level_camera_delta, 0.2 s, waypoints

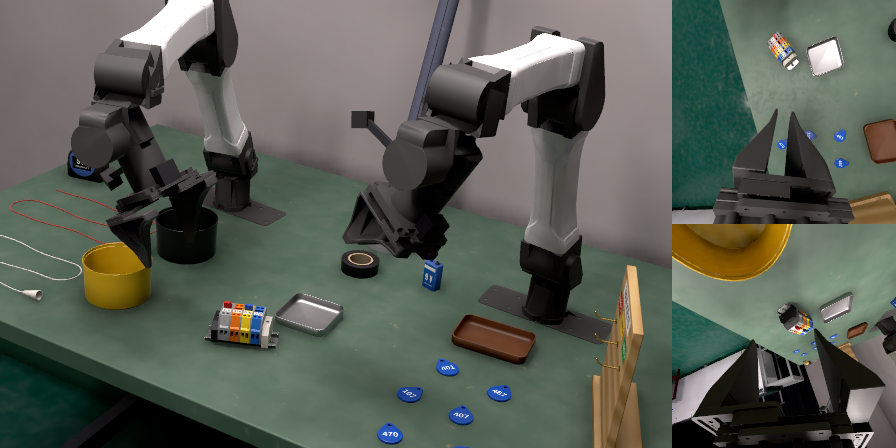R -186 624 1174, 48 85 -22, 64 -17 75, 75. L 66 529 1064, -44 89 15, 78 29 56, 17. Camera 740, 3 44 90, 100 -8 0

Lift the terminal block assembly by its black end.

R512501488493485497500 L491490509508490502500
